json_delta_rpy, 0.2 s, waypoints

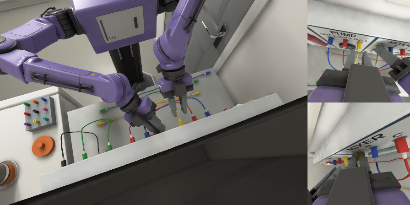R 625 -12 254, 65 45 -62, -1 -80 -60, 14. L 592 70 283, 64 -3 -77, -4 -100 0, 25. Base. Camera 717 -67 776, -34 13 -93, 34 94 0

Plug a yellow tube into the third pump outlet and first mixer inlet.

{"right": {"position": {"x": -1.7, "y": 0.9, "z": -0.1}, "rotation": {"roll": -0.3, "pitch": 0.4, "yaw": 0.5}, "grip": 0.27}, "left": {"position": {"x": -0.4, "y": -0.1, "z": 0.1}}, "base": {"forward": 0.1, "left": 0.0, "turn_left": 0.0}}
